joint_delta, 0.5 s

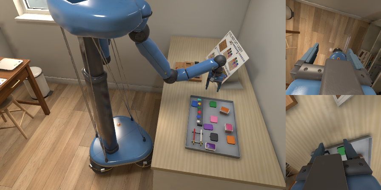R joints 34 26 87 0 -112 -61, 493 -493 915, 0 0 -100, 46 -89 0, 64. L joints 60 -6 137 0 -114 -16, 245 497 962, 14 25 -96, 70 -71 -8, 94. Torso joints 697. Base. Camera -569 -1019 1840, 48 57 -67, 76 -65 -1

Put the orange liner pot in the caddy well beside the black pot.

R642561397497541433500 B500500500
